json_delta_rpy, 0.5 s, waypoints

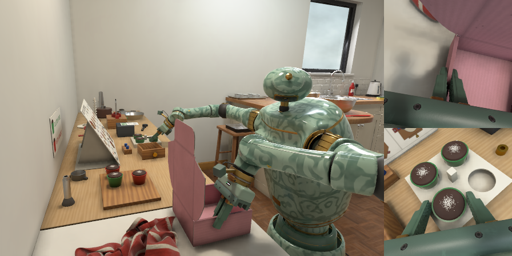R 642 -588 43, 66 -27 -71, -36 -93 2, 64. L 538 304 58, 46 7 -89, 15 -99 0, 6. Base. Camera 736 854 448, -22 -95 -23, -98 21 3

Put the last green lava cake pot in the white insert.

{"right": {"position": {"x": 10.2, "y": 31.7, "z": 52.4}, "rotation": {"roll": 0.1, "pitch": 0.0, "yaw": 0.0}}, "left": {"position": {"x": 0.3, "y": 0.0, "z": 0.2}, "rotation": {"roll": 0.0, "pitch": -0.2, "yaw": 0.0}}, "base": {"forward": -0.2, "left": 0.4, "turn_left": 0.0}}
